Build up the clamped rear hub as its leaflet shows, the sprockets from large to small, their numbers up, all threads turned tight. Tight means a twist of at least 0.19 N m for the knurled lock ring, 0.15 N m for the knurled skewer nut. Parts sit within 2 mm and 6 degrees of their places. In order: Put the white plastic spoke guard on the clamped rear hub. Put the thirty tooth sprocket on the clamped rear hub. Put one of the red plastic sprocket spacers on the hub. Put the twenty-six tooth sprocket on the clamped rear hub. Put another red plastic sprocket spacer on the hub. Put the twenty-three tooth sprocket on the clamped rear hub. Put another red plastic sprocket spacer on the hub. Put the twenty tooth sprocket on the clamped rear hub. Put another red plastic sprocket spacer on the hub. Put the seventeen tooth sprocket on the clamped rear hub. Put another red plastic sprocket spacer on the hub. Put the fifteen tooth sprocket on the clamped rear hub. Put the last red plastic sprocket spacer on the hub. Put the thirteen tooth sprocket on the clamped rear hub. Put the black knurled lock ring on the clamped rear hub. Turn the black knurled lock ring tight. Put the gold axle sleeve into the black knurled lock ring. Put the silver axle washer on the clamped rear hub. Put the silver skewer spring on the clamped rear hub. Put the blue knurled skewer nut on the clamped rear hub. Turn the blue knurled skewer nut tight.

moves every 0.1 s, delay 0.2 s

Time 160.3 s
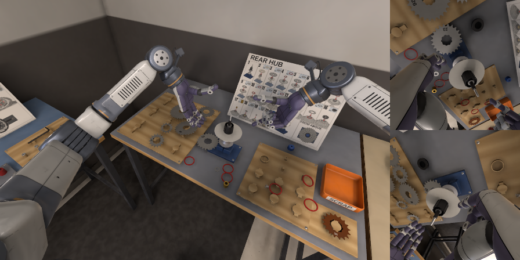C545 R549593363402519507520598508073t516487623i515606623m506544575r489541569l478538568e616566278 L514593371591525467520404483096t515536606i521370607m504370608r487369604l470376585e422586325 E513545

R504508492507491495500t500513502i500488502 L495500503510508500500
R508515484514483490500t500512501i500488501r500500499 L489501506520516501500
R510518480518478487500t500511500i500488497 L486501507526520501500
R510519479519476486500i500490491 L486501506527521501500
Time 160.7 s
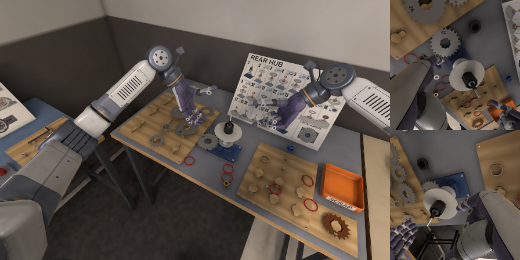C545 R549595362402522503522597513064t515493624i515600625m506544575r490540566l479539560e617567278 L513593371590526465519405477096t515536606i521370607m504370608r487369604l470376585e421586325 E513545

R510519479519476487500i501487483 L486501506527521501500
R509519478519477487500t500500497i501490485 L487501507527521501500
R509519478519477487500t500505493i500497493 L487501506527521501500e487497496
R509519477519477486500t501510485i500499498 L487501505527521500500e485498494
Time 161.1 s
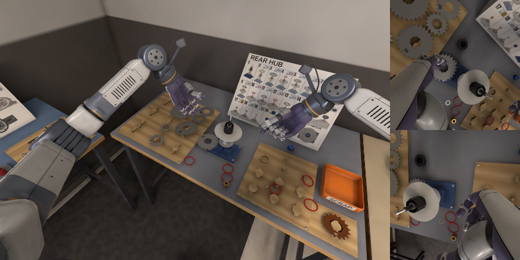C545 R554604352413544479530582549042t515504625i516579612m506544575r490540566l479539560e620568273 L506594374576545452506423436096t515536606i521370607m504370608r487369604l470376585e418584324 E513545

R509519477519477486500t501510484 L486500505527521500500
R508519477519477486500t500508493i500498499 L486501505527521501500
R508520477519477487500t500509502i502489497m500500497r500500498l500500498e513499478 L486500505527520501500
R509520476519477487500t500501498i500499500m500500499r500500501l500500499 L486501505527521501500
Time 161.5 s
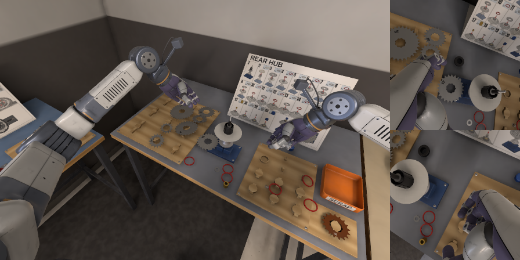C545 R559613342433567468523560577030t516515610i516577608m506544575r490540566l479539560e625569266 L500596376561563453483452414096t515536606i521370607m504370608r487369604l470376585e412584322 E513545

R509519476519477487500t500504497i501495499m500500499r500500499l500500499 L486501504527521501500
R508519475519477486500t500497495i499506501m500500502r500500501l500500501 L486501503527521500500
R508520475519477486500 L486502503527521500500
R508520475519477487500m500500501 L486503503527521501500
